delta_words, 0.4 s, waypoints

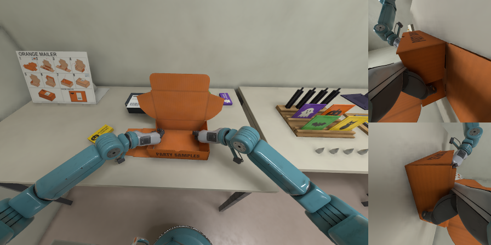R 99 473 360, 5 71 70, -100 1 6, 26, tips 15 34 123, 21 77 125, 4 73 123. L -129 464 369, 7 53 84, -100 1 7, 0, tips 15 -39 124, 22 -51 126, 3 -50 125. Base. Head 5 47. Camera 502, 0 73 68, 100 0 0

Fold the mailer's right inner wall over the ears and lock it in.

R right 2 down 8 near 2 tipaway 2 ccw 1 tipright 4 close 18t503526489i500486497m500498500 L left 1 down 5 away 1 tipaway 0t504472487i498521489m502510494 B500500499
